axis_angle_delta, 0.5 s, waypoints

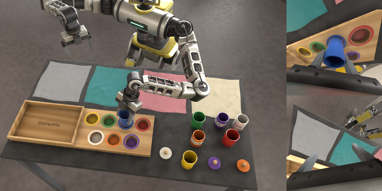R 341 -200 172, 0 0 -100, -87 50 0, 110. L 506 169 80, 36 -8 -93, 19 98 -1, 56. Base. Camera 902 507 1003, -49 -29 -82, -51 86 0

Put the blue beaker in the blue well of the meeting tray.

right position: 0.0 0.0 0.0
left position: 0.0 0.0 -1.8; gripper: 5.2
base: 0.0 0.0 0.0
